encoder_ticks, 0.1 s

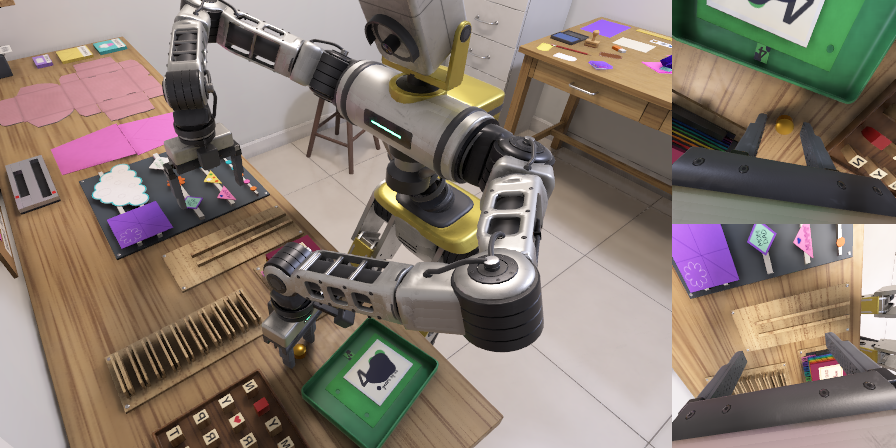R joints 123 52 -113 118 -70 85 -26, 376 -205 157, 0 0 -100, -100 7 0, 110. L joints 100 32 -115 108 -88 69 1, 405 109 9, 0 0 -100, 96 29 0, 48. Torso joints 357. Base. Camera 625 476 697, -47 -56 -68, -77 64 0
3453,2639,758,3387,1247,3010,1756,110,3182,2407,744,3272,1049,2831,2057,48,357,0,0,2048

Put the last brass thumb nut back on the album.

3453,2639,758,3387,1247,3010,1756,110,3182,2407,744,3272,1050,2831,2057,12,357,0,0,2048
